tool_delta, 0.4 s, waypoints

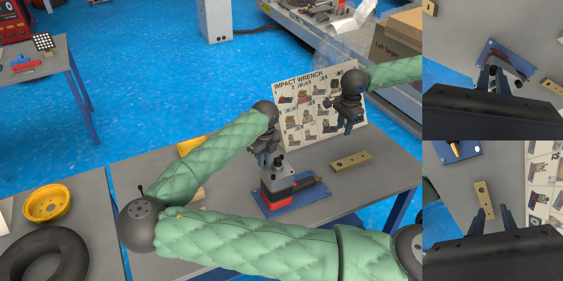R 425 864 974, 0 100 0, -35 0 94, 34. L 104 847 812, 0 100 0, 79 0 62, 14. Camera 1035, -6 67 74, 100 9 0

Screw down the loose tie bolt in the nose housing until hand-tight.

R500500501500500500500 L499500500500499604492
